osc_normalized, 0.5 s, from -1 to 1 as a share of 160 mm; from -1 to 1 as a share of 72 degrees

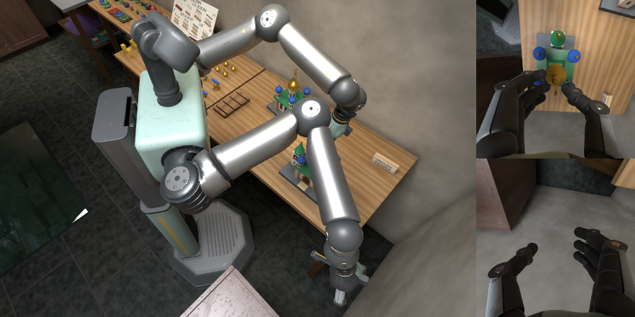R 466 -490 1003, 25 -23 -94, 67 74 0, 59, tips 0 -39 145, 23 38 146, 0 38 147, -23 38 147. L 549 -20 1073, -9 12 -99, 83 56 -1, 18, tips 0 19 145, 23 -23 146, 0 -17 146, -23 -24 146. Base. Camera 177 -573 1865, 5 56 -82, 99 -16 -5

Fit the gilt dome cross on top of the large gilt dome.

[0.000, 0.000, 0.000, 0.000, 0.000, 0.000, 0.06, 0.000, 0.000, 0.000, 0.000, 0.000, 0.000, 0.000, 0.000, 0.000, 0.000, 0.000, 0.000, -0.001, 0.044, 0.158, 0.000, 0.000, 0.000, 0.35, 0.000, 0.060, 0.001, 0.000, -0.056, 0.000, 0.000, -0.067, 0.000, 0.000, -0.056, 0.000, 0.000, 0.000, 0.000]
